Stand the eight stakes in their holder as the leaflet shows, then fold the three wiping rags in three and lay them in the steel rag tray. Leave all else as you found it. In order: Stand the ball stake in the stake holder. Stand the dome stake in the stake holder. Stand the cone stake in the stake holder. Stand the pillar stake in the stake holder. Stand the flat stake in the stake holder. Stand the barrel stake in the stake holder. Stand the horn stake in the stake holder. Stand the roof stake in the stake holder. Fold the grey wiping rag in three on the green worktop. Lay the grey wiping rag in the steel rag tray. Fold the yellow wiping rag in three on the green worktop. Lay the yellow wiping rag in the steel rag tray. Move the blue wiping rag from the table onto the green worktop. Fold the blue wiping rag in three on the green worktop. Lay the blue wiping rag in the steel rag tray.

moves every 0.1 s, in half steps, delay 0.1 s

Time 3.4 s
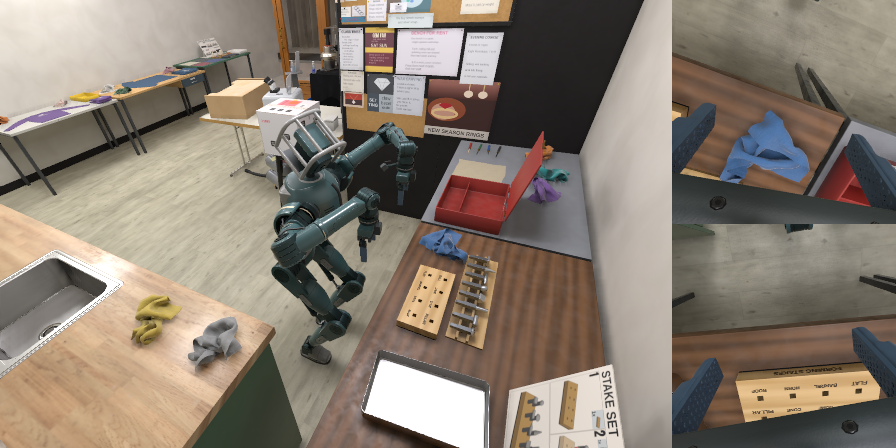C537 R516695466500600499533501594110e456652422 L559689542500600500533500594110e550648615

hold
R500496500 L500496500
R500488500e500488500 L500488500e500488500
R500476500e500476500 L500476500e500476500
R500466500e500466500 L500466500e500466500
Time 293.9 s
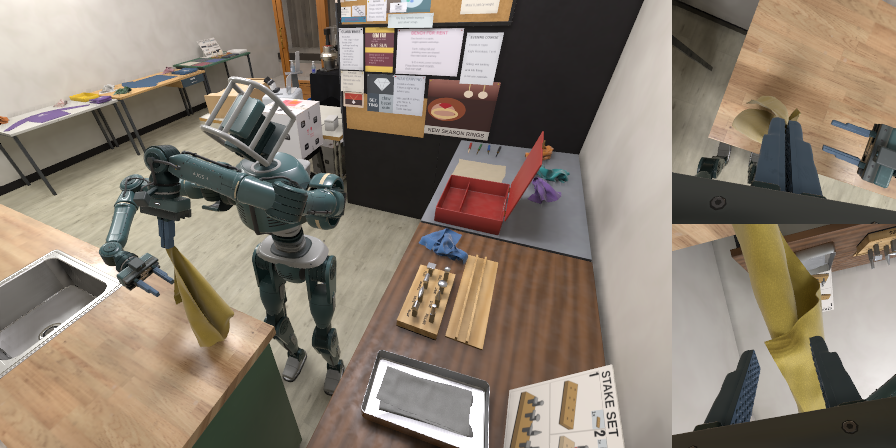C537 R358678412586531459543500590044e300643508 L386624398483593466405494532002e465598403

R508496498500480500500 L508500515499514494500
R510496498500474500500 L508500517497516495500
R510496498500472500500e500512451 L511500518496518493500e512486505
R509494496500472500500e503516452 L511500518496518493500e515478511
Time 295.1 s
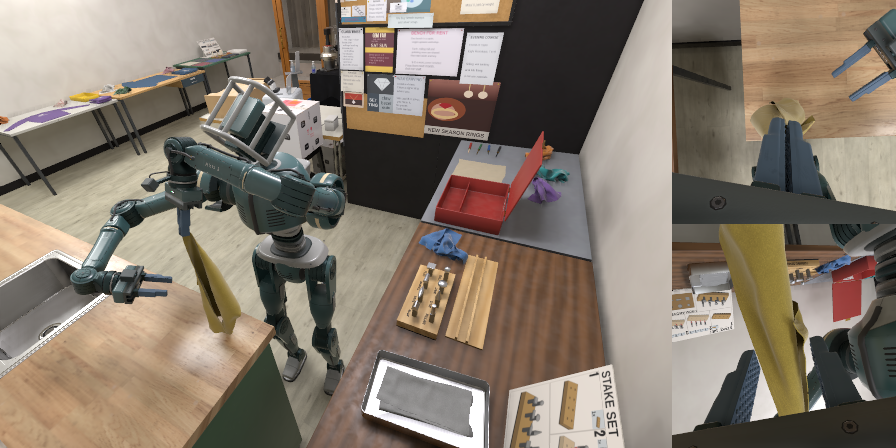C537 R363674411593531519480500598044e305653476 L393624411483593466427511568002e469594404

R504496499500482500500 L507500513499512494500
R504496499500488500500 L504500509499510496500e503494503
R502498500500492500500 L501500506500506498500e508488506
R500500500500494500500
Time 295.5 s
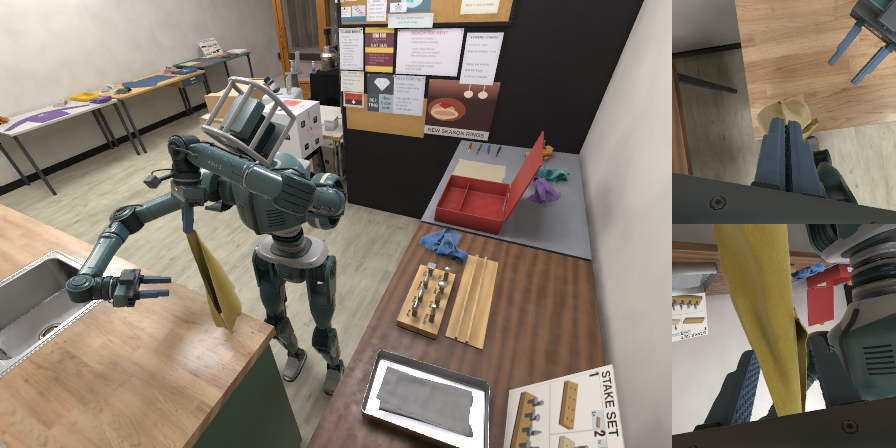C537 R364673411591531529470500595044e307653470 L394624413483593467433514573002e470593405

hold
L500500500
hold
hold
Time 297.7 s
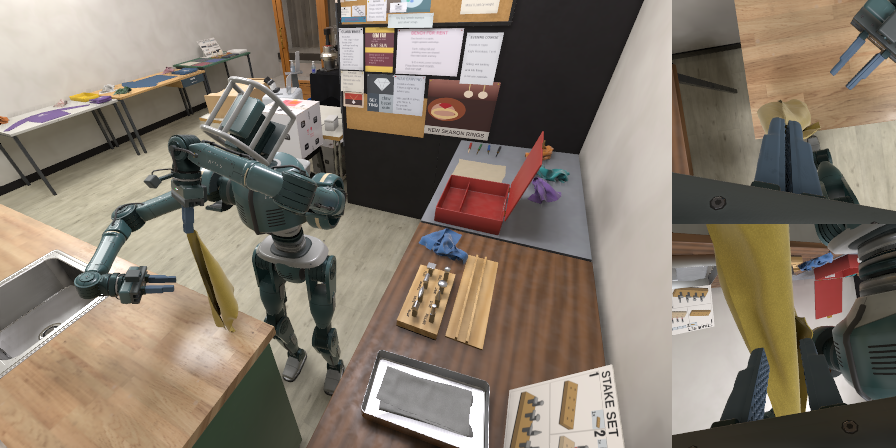C537 R368674414595526519480501598028e304654479 L394624413483593467433514573002e471593405

R522502523502520491500
R520502524500520490500
R520502522500520490500
R520504524502520489500
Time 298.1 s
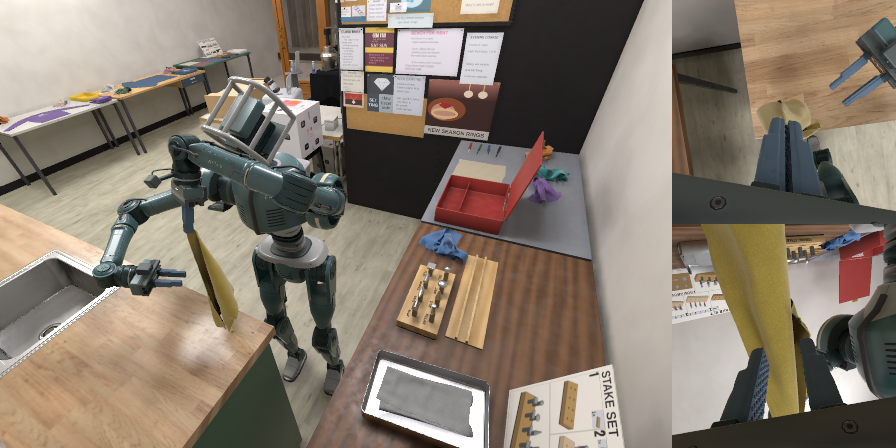C537 R372674419598519504496501600028e302656491 L394624413483593467433514573002e471593405

R520504524502520489500
R522502521502518491500
R526502514501514494500
R531504509499510494500
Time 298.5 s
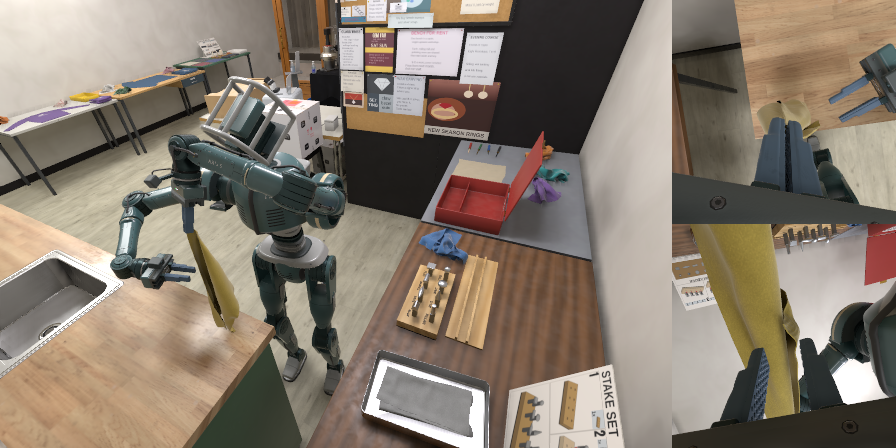C537 R376675424599513492508500600028e301655499 L394624413483593467433514573002e471593405

R533504502e503514503
R532504496500502500500e505522495
R530504497e504518491
R524502498e504516491
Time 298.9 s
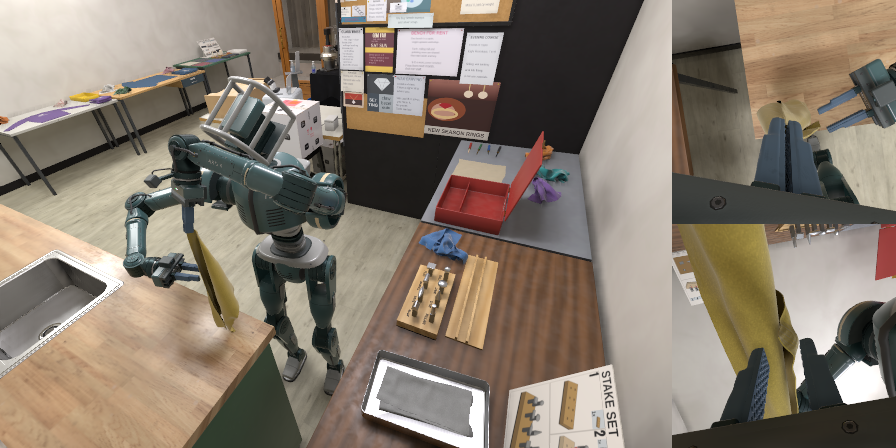C537 R384676424599511488512500599028e302658501 L394624413483593467433514573002e471593405

R518502498e504516493
R512502497e503512495
hold
R502500500
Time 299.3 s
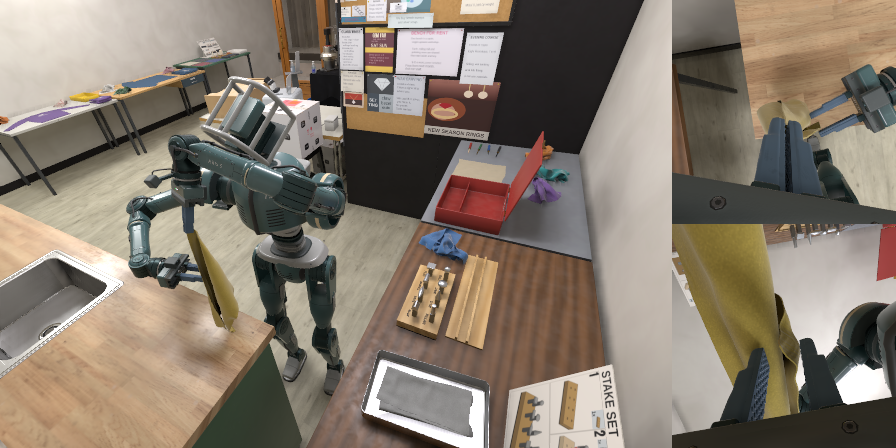C537 R387676424599511488512500599028e303661499 L394624413483593467433514573002e471593405

hold
hold
R502500500500500500472
R504500499
hold
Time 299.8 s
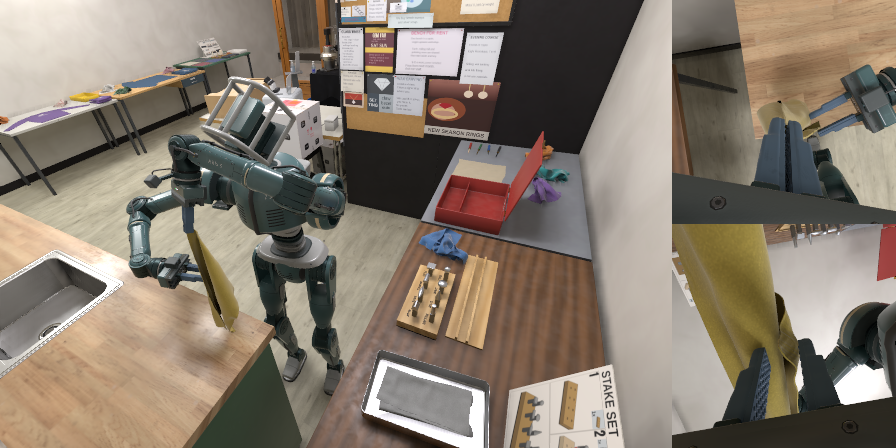C537 R388676424599511488512500599017e303661499 L394624413483593467433514573002e471593405

hold
hold
hold
hold
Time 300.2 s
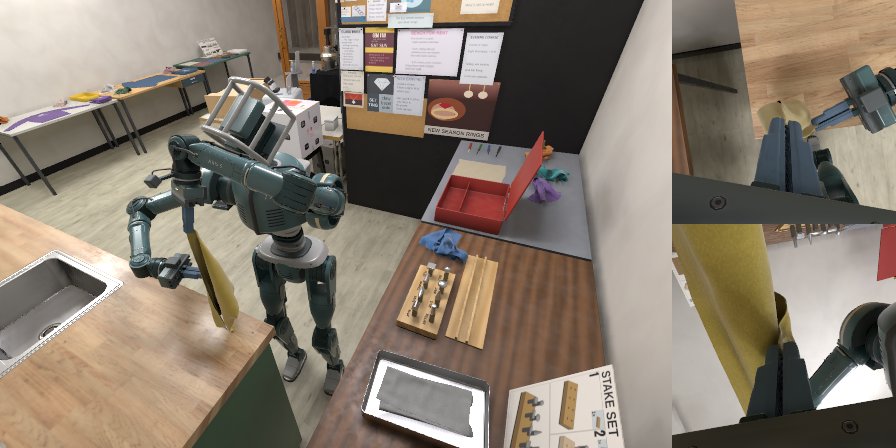C537 R388676424599511488512500599002e303661499 L394624413483593467433514573002e471593405

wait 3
R499500502500500502500 L502500500500498500500
R497498505501502506500 L506500501500494502500
R495496505502504510500 L508502500501490504500
R493494506501504512500 L510502500503486505500
R492492508501504514500 L514502497503482505500
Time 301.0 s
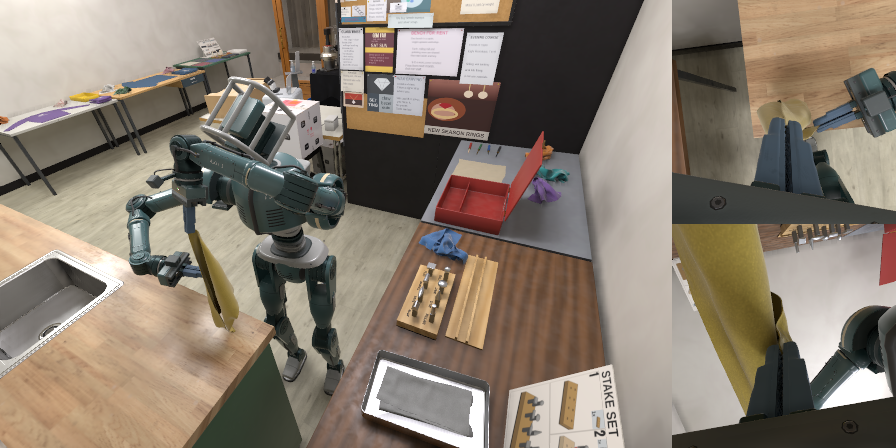C537 R387676424598516486514500599002e302658501 L395624413483593466429512569002e472593405

R490492509502506516500 L516502496504478507500
R490488511503508520500 L518502498504476507500
R488486511503508522500 L518502500506474509500
R489484513504508524500 L520502499506470509500
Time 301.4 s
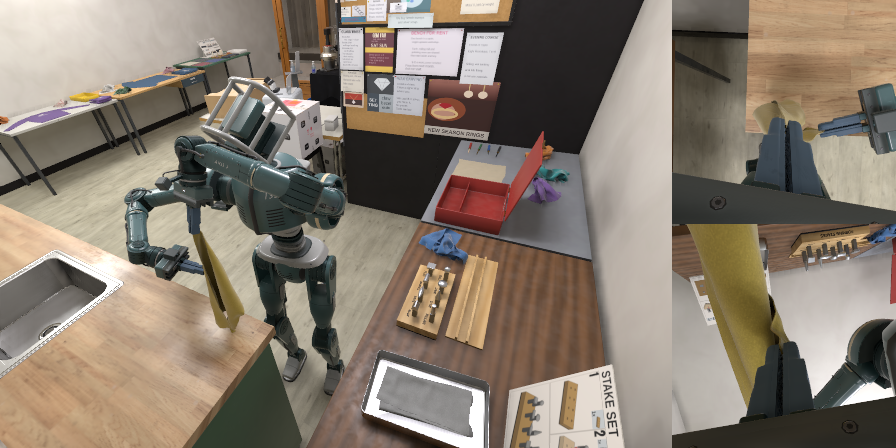C537 R385674426594527482518501598002e301654505 L398625412483593466419506558002e475593404

R488482511502510524500 L522502497506468509500
R488480511502510526500 L524502496507468511500e527494500
R490478511504508526500 L524504496507468511500e529494501
R492476510504508526500 L524504496507468511500
